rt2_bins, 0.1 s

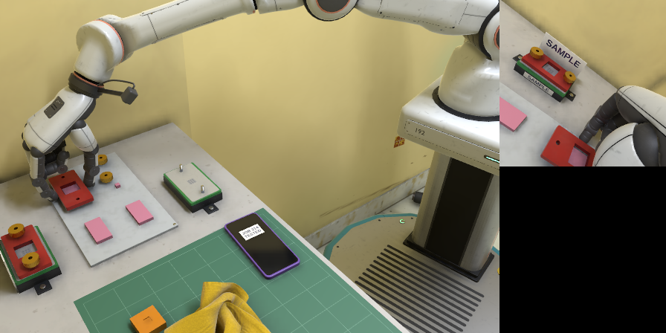R 751 -513 827, 0 0 -100, 98 -22 0, 31, tips 22 31 177, 22 104 178, 9 62 105, -14 57 94, -30 55 85. Camera 1086 258 1449, -60 -53 -60, -66 75 0

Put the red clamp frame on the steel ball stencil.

0 128 128 128 128 128 128 229 128 130 128 128 126 128 128 128 127 128 128 127 128 128 127
